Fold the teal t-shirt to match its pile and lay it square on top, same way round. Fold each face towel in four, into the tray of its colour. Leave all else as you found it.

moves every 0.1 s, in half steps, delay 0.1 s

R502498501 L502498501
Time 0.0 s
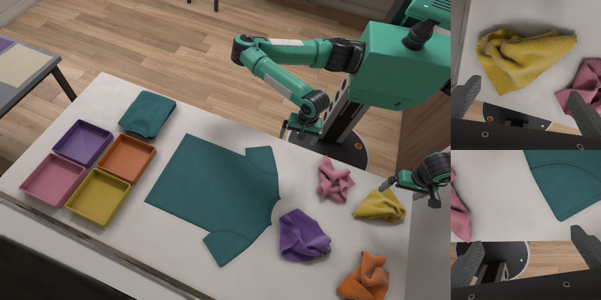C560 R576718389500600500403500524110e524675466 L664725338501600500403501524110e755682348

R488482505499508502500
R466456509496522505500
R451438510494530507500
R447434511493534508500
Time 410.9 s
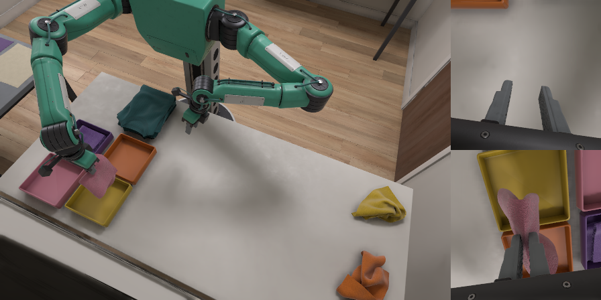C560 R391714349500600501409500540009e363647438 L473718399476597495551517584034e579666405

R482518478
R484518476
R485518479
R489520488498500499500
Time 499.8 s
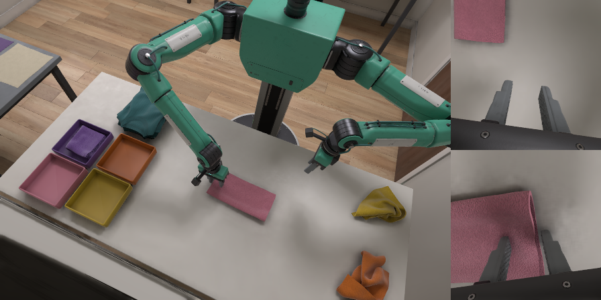C560 R500760361514599493412516545039e437654421 L583719360476597495552517584034e689666371

hold
R501502502
R504500499500500500493
R507500498
R509500498498500499493
R506498500498500499494
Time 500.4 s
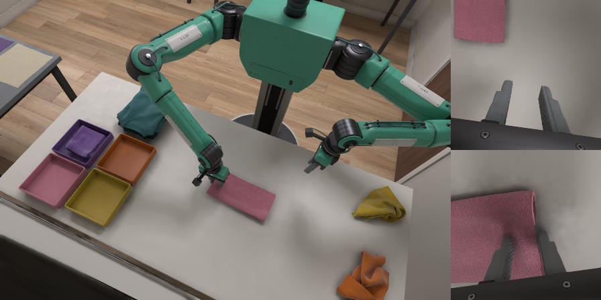C560 R501760361514599493412516545028e438654420 L583719360476597495552517584034e689666371

R506498500500500500493
R506498500
R506498500500500500493
R507498498
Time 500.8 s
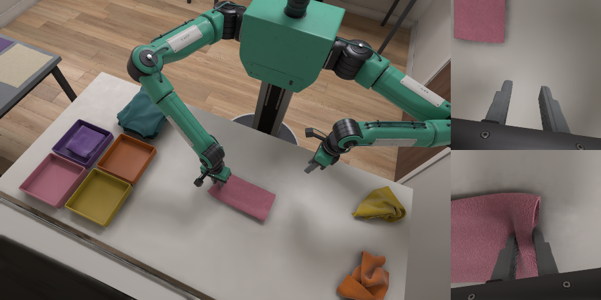C560 R503759360514599493412516545015e439654420 L583718360476597495552517584034e689666371

R505498497500500500497
hold
R501500502
R501500502500500500495
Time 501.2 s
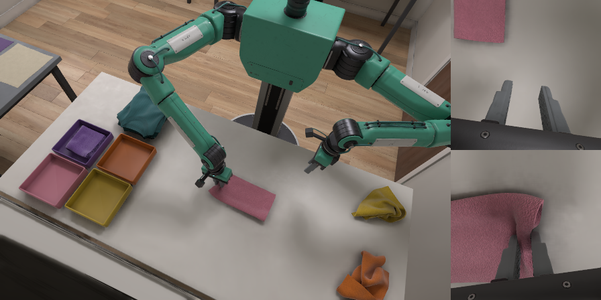C560 R504759359514599493412516545014e440655419 L583719360476597495552517584034e689666371

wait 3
R499500504500500500496
hold
R499500502500500500504
hold
hold
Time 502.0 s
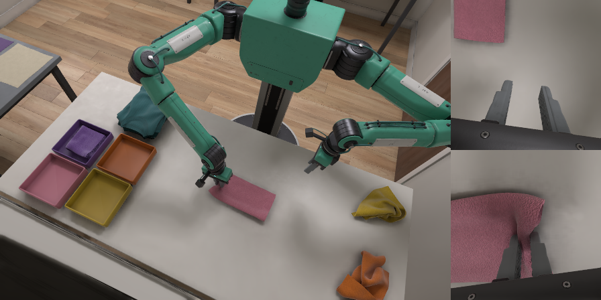C560 R504759359514599493412516545012e440655419 L583718360476597495552517584034e689666371

R499488502499500502500
R499476502501500502500
R502470501503500505500
R502472501
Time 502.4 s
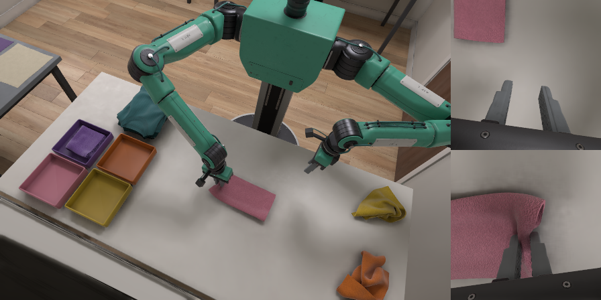C560 R504755359512599494412513545012e440652419 L583719360476597495552517584034e689666371

R502470501501500504500
R502468501503500505500e509476497
R507462498503500505500e517474491
R510456495503500505500
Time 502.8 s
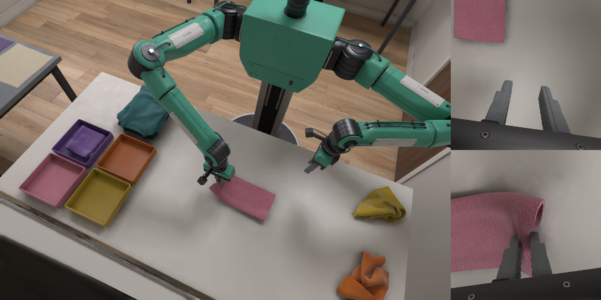C560 R505749359509599495411510545012e442647418 L583718360476597495552517584034e689666371

R514452494503500505500
R515450492503498505500
R514450494503498505500
R514452494503498505500
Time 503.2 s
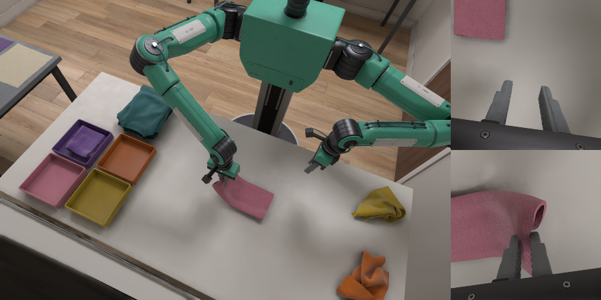C560 R508738357505600497410505544012e446641417 L583719360476597495552517584034e689666371

R514452494503500505500
R512452493503500505500
R512450493503500505500e523470494
R514450494503498505500
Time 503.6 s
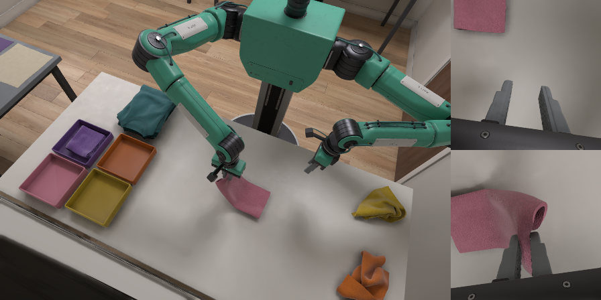C560 R511729355502600499410502544012e450636416 L583719360476597495552517584034e689666371

R515448492
R514448489
R512446487500498500500
R514446489
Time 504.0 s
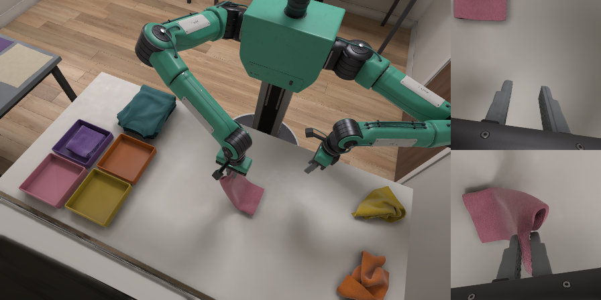C560 R514717352500600500410500543012e453631415 L583718360476597495552517584034e689666371

R514446489500498500500
R514446489
R514446489498498499500
R514446488e522478496
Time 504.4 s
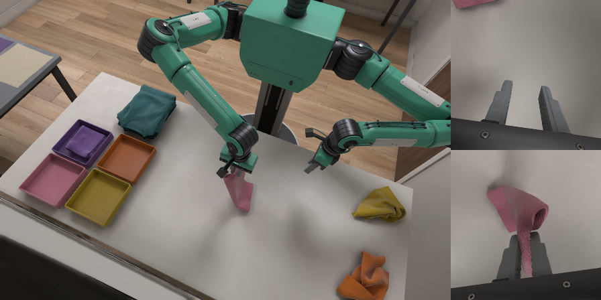C560 R517708349500600500409500542012e455627415 L583719360476597495552517584034e689666371

R514446488500498500500
R514448489
R507456492500498500500
R498466493
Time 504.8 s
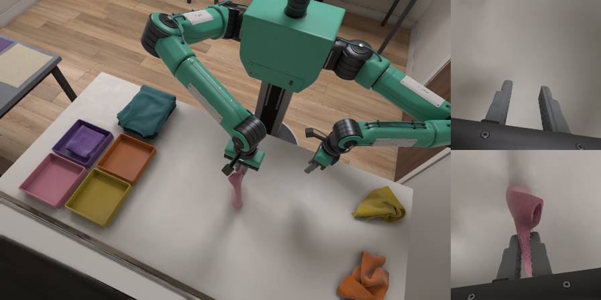C560 R520697346500600500409500541012e459623415 L584719360476597495552517584034e689666371

R495470496
R495470496
R495470494
R495470494
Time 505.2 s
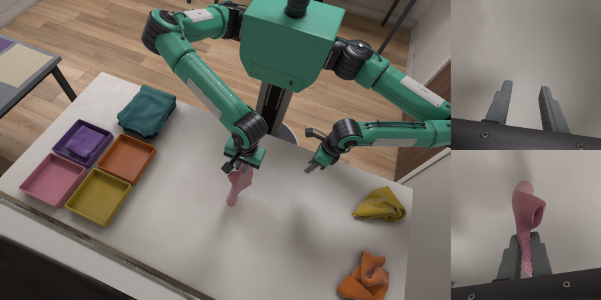C560 R519691345500600500409500540012e459621416 L583718360476597495552517584034e689666371

R495470494
R497470495
R498480499
hold
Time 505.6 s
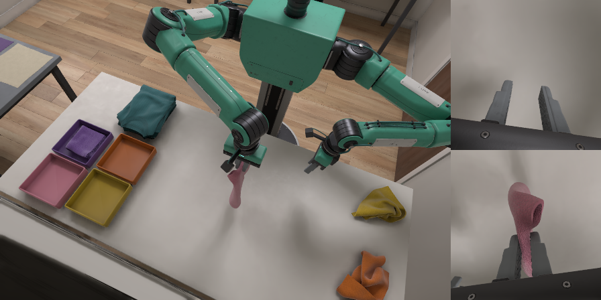C560 R518686343500600500408500540012e460620416 L583719360476597495552517584034e689666371

hold
hold
hold
hold
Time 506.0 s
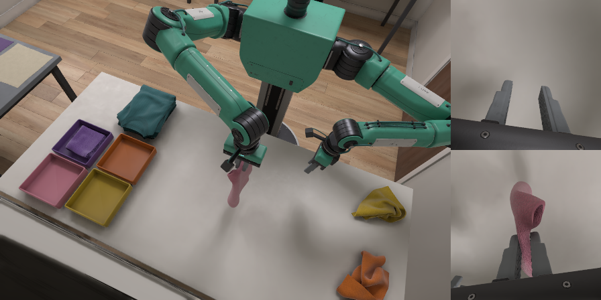C560 R518686343500600500409500540012e460620416 L583719360476597495552517584034e689666371

hold
hold
hold
hold
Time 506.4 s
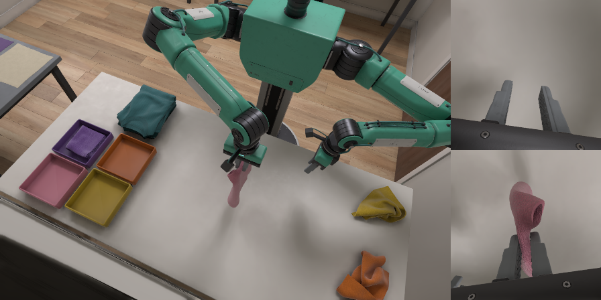C560 R518686343500600500409500540012e460620416 L583719360476597495552517584034e689666371

hold
hold
hold
hold
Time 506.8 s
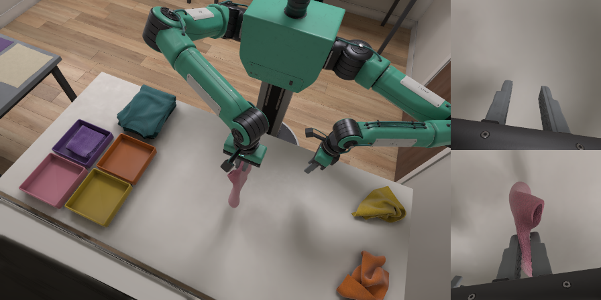C560 R518686343500600500409500540012e460620416 L583719360476597495552517584034e689666371

hold
hold
hold
hold
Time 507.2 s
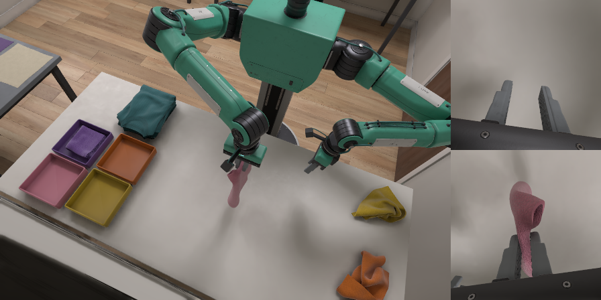C560 R518686343500600500409500540012e460620416 L583719360476597495552517584034e689666371

hold
hold
hold
hold
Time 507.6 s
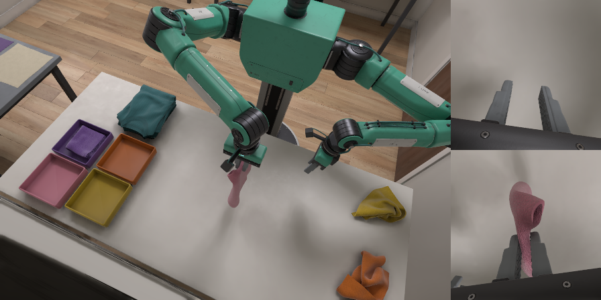C560 R518686343500600500409500540012e460620416 L583719360476597495552517584034e689666371

hold
hold
hold
B500495500
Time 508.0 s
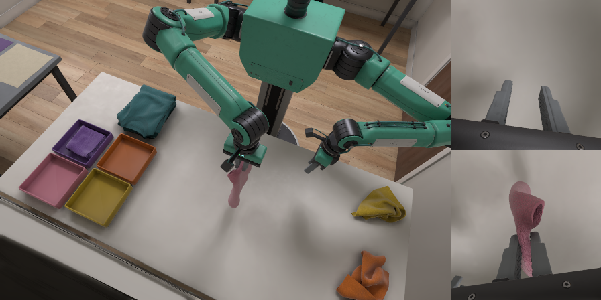C560 R518686343500600500409500540012e460620416 L583719360476597495552517584034e689666371

B501487500
R494498505 B502477500
B503469500
B504460501
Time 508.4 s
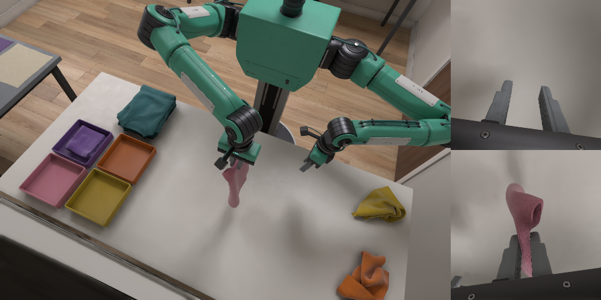C560 R510686346500600500409500540012e452620419 L576719363476597495552517584034e680666373

B505452501
B505446501
B505441500
B505436500
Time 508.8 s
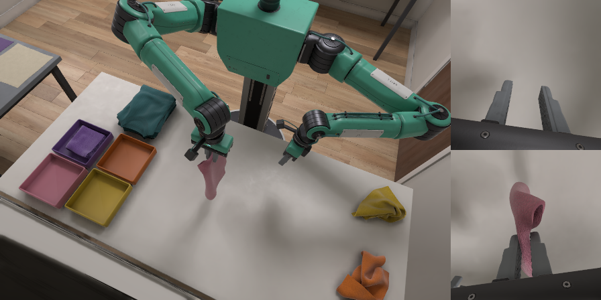C560 R486686354500600500408500540012e431620426 L551719371476597495552517584034e660666381

B506432501
B507430501
B507428500
B506428501
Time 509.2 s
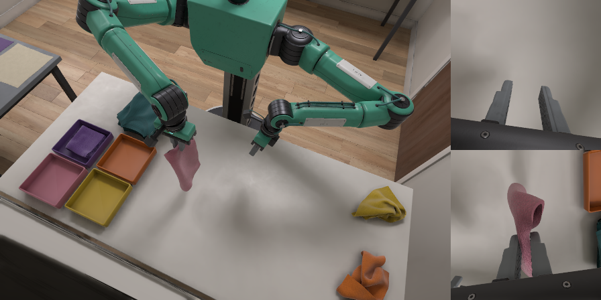C560 R461686362500600500408500540012e403620435 L527719379476597495552517584034e632666391

B506430501
B506432501
B506435500
B506440500
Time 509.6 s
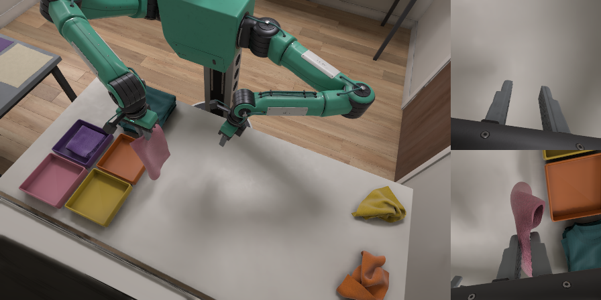C560 R434686372500600500408500540012e376620444 L500718389476597495552517584034e605666401

B505445500
B504452501
B504459501
B503468500
